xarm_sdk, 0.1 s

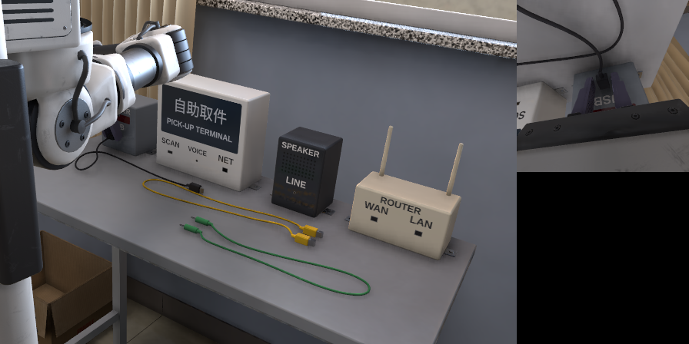R 734 512 54, 42 8 -90, -16 99 1, 27. Camera -66 -548 531, 74 55 -39, 62 -78 10
arm.set_servo_cartesian([733.7, 512.4, 53.8, 179.3, 25.5, -171.4])
arm.set_gripper_position(207)

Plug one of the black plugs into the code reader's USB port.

arm.set_servo_cartesian([732.5, 511.7, 55.0, 179.4, 25.5, -171.4])
arm.set_gripper_position(245)
